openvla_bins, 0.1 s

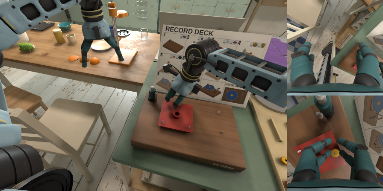R 120 18 552, -16 59 79, 61 -56 55, 12, tips 19 -15 130, 19 13 130, -19 18 131, -19 -18 131. L -151 -137 518, -1 70 72, 95 -22 23, 112, tips 19 66 131, 19 -66 131, -19 -66 131, -19 66 131. Base. Camera 491, 0 -70 -72

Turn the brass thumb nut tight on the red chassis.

128 128 128 128 128 128 0 128 129 128 128 126 127 128 126 127 128 130 127 128 128 128 128 128 128 255 128 128 128 128 128 128 128 128 128 128 128 128 128 128 128
